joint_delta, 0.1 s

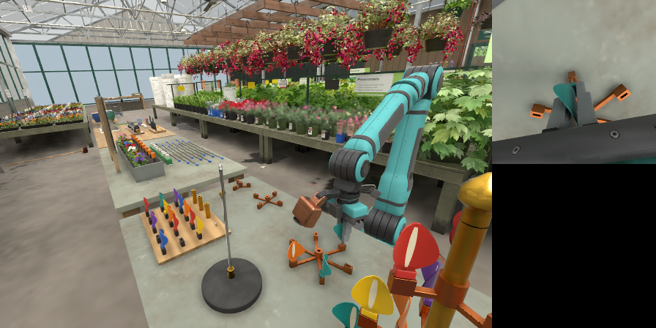R joints 14 -15 130 3 64 20, 463 -89 55, 3 4 -100, 58 81 5, 9. Base. Camera 1072 18 509, -75 -56 -35, -58 81 -5

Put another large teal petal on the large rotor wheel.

R500506509500485499491
